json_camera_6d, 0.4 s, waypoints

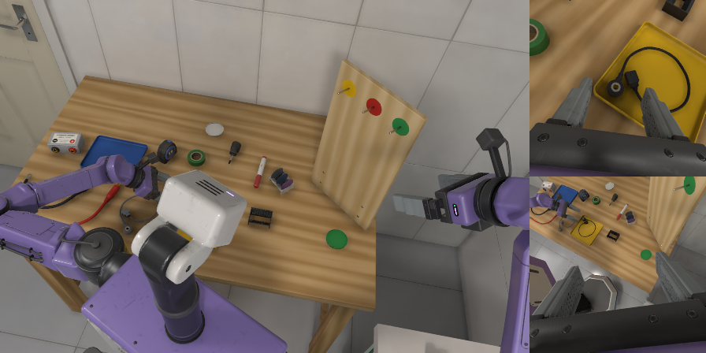R 271 27 703, -40 -5 92, 88 -31 36, 94. L -293 44 1314, 66 31 68, 22 79 -57, 65. Base. Camera 1157, 7 -60 -80
{"right": {"position": [0.271, 0.027, 0.703], "rotation": [-0.268, -0.949, -0.166, 0.878, -0.311, 0.363], "gripper": 0.094}, "left": {"position": [-0.293, 0.044, 1.314], "rotation": [0.715, -0.530, -0.456, 0.221, 0.791, -0.571], "gripper": 0.065}, "base": [0.000, 0.000, 0.000]}

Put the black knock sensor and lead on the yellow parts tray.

{"right": {"position": [0.271, 0.028, 0.703], "rotation": [-0.268, -0.949, -0.167, 0.879, -0.312, 0.361], "gripper": 0.094}, "left": {"position": [-0.344, 0.010, 1.247], "rotation": [0.716, -0.523, -0.462, 0.209, 0.793, -0.573], "gripper": 0.094}, "base": [0.000, 0.000, -0.001]}
